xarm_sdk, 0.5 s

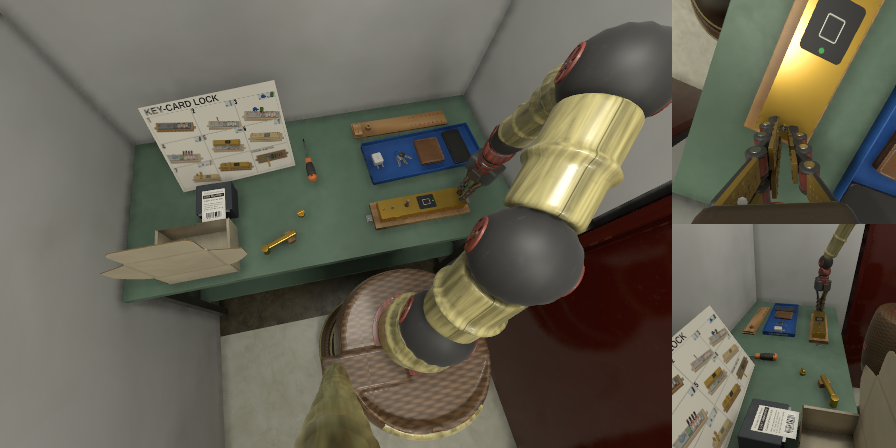R 434 -328 74, 0 0 -100, 88 48 0, 8. Base. Camera 33 178 939, 38 -6 -92, -17 -99 0
arm.set_servo_cartesian([434.1, -328.1, 73.8, 179.8, -0.2, 118.4])
arm.set_gripper_position(51)
base.move(0.0, 0.0, 0.0)

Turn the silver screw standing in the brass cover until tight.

arm.set_servo_cartesian([429.9, -329.3, 72.9, 180.0, -0.1, 79.9])
arm.set_gripper_position(40)
base.move(0.1, 0.0, 0.0)
